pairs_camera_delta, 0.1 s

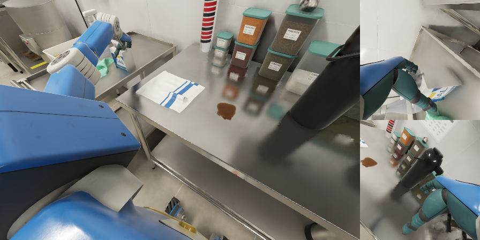R 427 32 192, 0 63 78, 42 -71 57, 96, tips 15 -12 123, 21 106 124, 4 106 125. L -322 -385 830, -44 38 81, -45 69 -56, 96, tips 15 9 124, 21 -103 125, 4 -102 126. Base. Head 35 51. Camera 1327, 0 -63 -78

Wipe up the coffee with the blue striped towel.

R: position x=+0 y=+0 z=+0 rotation rx=+0.1 ry=-0.1 rz=+0.1 | L: position x=+17 y=-19 z=-38 thumb thumb_x=+0 thumb_y=+1 thumb_z=+1 index index_x=+0 index_y=+0 index_z=+0 middle middle_x=+0 middle_y=+0 middle_z=+0
